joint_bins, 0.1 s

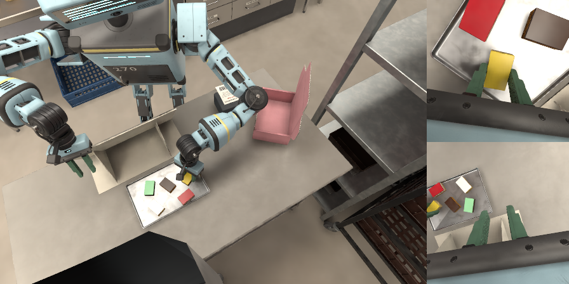R joints 142 29 -109 98 96 -65 45, 572 -99 261, 36 15 -92, 39 -92 0, 30. L joints 83 45 -71 105 64 -82 24, 506 208 23, 15 -10 -98, -54 -84 0, 36. Torso joints 423. Base. Camera 878 331 1010, -47 -2 -88, 1 100 -2

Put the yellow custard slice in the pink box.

128 128 128 129 128 128 128 70 131 136 133 140 133 120 140 82 128 128 128 128
